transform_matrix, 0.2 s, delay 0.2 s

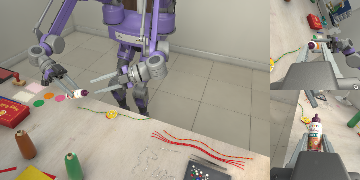R 684 67 70, 19 90 -38, 97 -11 23, 34. L 672 164 124, 45 -83 -32, -24 -46 86, 32. Camera 1184 557 598, -72 -33 -61, -42 91 1
right matrix: -0.162 0.968 0.193 0.684 0.411 -0.112 0.905 0.067 0.897 0.226 -0.380 0.070; gripper: 0.034
left matrix: 0.860 -0.235 0.453 0.672 0.313 -0.457 -0.832 0.164 0.403 0.858 -0.319 0.124; gripper: 0.032

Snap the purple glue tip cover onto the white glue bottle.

right matrix: 0.002 0.940 0.340 0.720 0.563 -0.282 0.777 0.087 0.827 0.190 -0.530 0.067; gripper: 0.024
left matrix: 0.860 -0.236 0.453 0.671 0.314 -0.456 -0.833 0.181 0.403 0.858 -0.318 0.162; gripper: 0.035
